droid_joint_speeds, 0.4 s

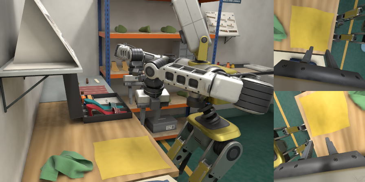R joints 104 28 -86 116 -76 82 6, 345 -14 184, 3 21 -98, 99 -13 0, 41. L joints 112 59 -97 117 -67 86 -40, 370 191 184, -3 -22 -98, -99 13 0, 41. Torso joints 341. Base. Camera 678 878 531, -33 -89 -30, -94 34 2

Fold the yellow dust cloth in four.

[0.00, 0.01, 0.00, 0.01, 0.00, 0.00, 0.00, 0.63, 0.00, -0.01, 0.00, 0.00, 0.00, 0.00, 0.01, 0.63, 0.000, 0.087, 0.004, 0.199]
